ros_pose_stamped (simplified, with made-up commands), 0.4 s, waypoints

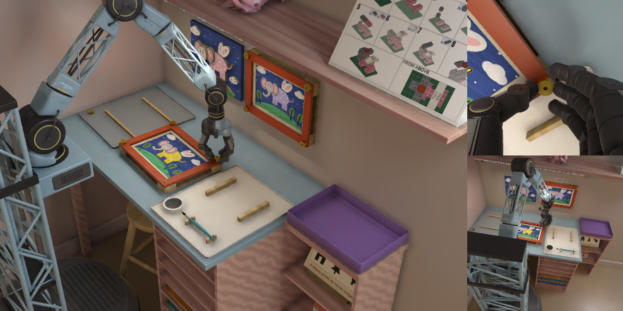R 650 -199 72, 0 0 -100, 76 -65 0, 19, tips 0 -21 175, 30 15 177, 0 21 178, -30 17 177. Base. Camera -567 -1775 1482, 52 63 -58, 77 -64 0
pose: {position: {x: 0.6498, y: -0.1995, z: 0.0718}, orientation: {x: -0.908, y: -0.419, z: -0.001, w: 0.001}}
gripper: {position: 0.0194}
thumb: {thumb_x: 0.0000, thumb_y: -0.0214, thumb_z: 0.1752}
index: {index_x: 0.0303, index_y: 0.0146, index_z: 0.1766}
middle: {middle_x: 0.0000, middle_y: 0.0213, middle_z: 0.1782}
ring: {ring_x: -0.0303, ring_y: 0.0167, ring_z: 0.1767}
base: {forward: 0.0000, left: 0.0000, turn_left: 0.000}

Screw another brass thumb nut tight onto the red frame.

pose: {position: {x: 0.6508, y: -0.1995, z: 0.0696}, orientation: {x: -1.000, y: -0.015, z: 0.001, w: 0.000}}
gripper: {position: 0.0049}
thumb: {thumb_x: 0.0000, thumb_y: -0.0137, thumb_z: 0.1730}
index: {index_x: 0.0303, index_y: 0.0143, index_z: 0.1764}
middle: {middle_x: 0.0000, middle_y: 0.0138, middle_z: 0.1761}
ring: {ring_x: -0.0303, ring_y: 0.0163, ring_z: 0.1766}
base: {forward: 0.0001, left: 0.0000, turn_left: 0.000}
